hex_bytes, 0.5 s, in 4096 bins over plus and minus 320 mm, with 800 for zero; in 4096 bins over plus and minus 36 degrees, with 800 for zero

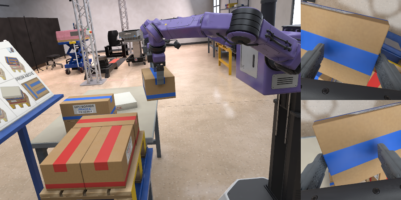R -2 233 1206, 4 94 -35, 9 -35 -93, 94. L 14 234 1030, -4 93 35, 9 36 -93, 94. Base. Camera 565, -3 32 95, 100 9 0

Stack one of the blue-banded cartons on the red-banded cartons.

8008008008008008000007FD8008018008008000009F980381B
